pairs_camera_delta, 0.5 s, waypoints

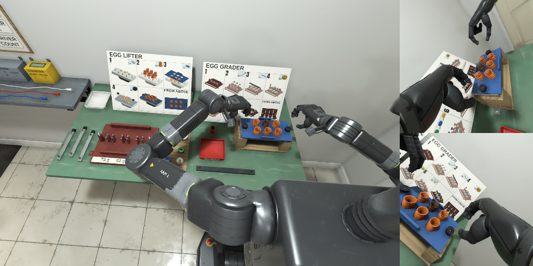R 421 -54 866, -11 27 96, -17 -95 25, 33, tips 15 23 124, 23 71 125, 6 71 125, -9 40 66, -21 39 60. L 175 -73 875, 21 41 89, -86 51 -3, 41, tips 15 -19 124, 23 -74 126, 6 -75 126, -10 -40 66, -21 -39 60. Base. Camera 842, 4 -58 -81

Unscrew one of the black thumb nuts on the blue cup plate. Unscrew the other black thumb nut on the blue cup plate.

R: position x=+0 y=+0 z=+0 grip=+1 thumb thumb_x=+0 thumb_y=+0 thumb_z=+0 index index_x=+0 index_y=+0 index_z=+0 middle middle_x=+0 middle_y=+0 middle_z=+0 ring ring_x=+0 ring_y=+0 ring_z=+1 little little_x=+1 little_y=+0 little_z=-1 | L: position x=+20 y=+2 z=-10 rotation rx=-1.4 ry=+2.3 rz=-2.2 grip=+1 thumb thumb_x=+0 thumb_y=+0 thumb_z=+0 index index_x=+1 index_y=+0 index_z=+0 middle middle_x=+0 middle_y=+0 middle_z=+0 ring ring_x=+0 ring_y=+0 ring_z=-1 little little_x=+0 little_y=+0 little_z=+0 | base forward=+0 left=+0 turn_left=+0.0
